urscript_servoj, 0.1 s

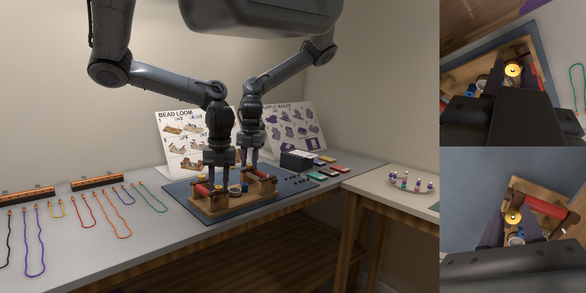R joints 48 52 -98 110 -56 -36 16, 282 -246 104, 0 0 -100, -85 -52 0, 31. L joints 51 1 -112 97 -72 -41 -29, 182 -36 104, 0 0 -100, 58 81 0, 31. Torso joints 776. Base. Camera -459 417 457, 78 -56 -28, -57 -82 2
servoj([0.8392, 0.9143, -1.7046, 1.9138, -0.9816, -0.6363, 0.2856]) # right
rq_move(171) # right
servoj([0.8919, 0.0170, -1.9529, 1.6843, -1.2630, -0.7175, -0.5080]) # left
rq_move(172) # left
set_torso([0.776])
set_base([0.000, 0.000, 0.0000])

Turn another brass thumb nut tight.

servoj([0.8963, 0.9128, -1.7801, 1.9245, -0.9438, -0.6200, -0.1696]) # right
servoj([0.8918, 0.0168, -1.9498, 1.6864, -1.2676, -0.7187, -0.0342]) # left
set_torso([0.775])
set_base([0.000, 0.000, -0.0001])
